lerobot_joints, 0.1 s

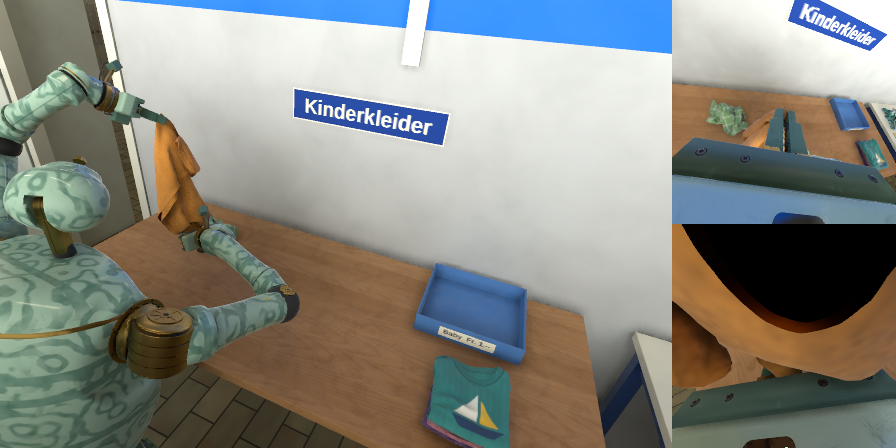R joints 81 18 -75 99 73 -38 17, 538 143 972, 28 89 -37, 95 -30 0, 3. L joints 152 43 -81 101 122 -94 85, 510 144 1354, 81 -30 -51, -26 -95 16, 4. Torso joints 232. Base. Camera -220 -704 1665, 79 34 -51, 43 -90 6
{"right_j1.pos": 81.0, "right_j2.pos": 18.1, "right_j3.pos": -74.8, "right_j4.pos": 99.3, "right_j5.pos": 72.8, "right_j6.pos": -37.8, "right_j7.pos": 17.4, "right_grip.pos": 3, "left_j1.pos": 151.6, "left_j2.pos": 43.0, "left_j3.pos": -81.4, "left_j4.pos": 100.9, "left_j5.pos": 121.9, "left_j6.pos": -94.2, "left_j7.pos": 84.7, "left_grip.pos": 4, "t1.pos": 232.1, "forward.pos": 0.0, "left.pos": 0.0, "turn_left.pos": 0.0}

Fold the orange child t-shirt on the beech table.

{"right_j1.pos": 81.8, "right_j2.pos": 23.7, "right_j3.pos": -73.7, "right_j4.pos": 103.9, "right_j5.pos": 75.6, "right_j6.pos": -37.9, "right_j7.pos": 16.7, "right_grip.pos": 2, "left_j1.pos": 150.4, "left_j2.pos": 45.2, "left_j3.pos": -80.7, "left_j4.pos": 101.8, "left_j5.pos": 122.6, "left_j6.pos": -93.9, "left_j7.pos": 82.4, "left_grip.pos": 2, "t1.pos": 232.1, "forward.pos": 0.0, "left.pos": 0.1, "turn_left.pos": 0.0}
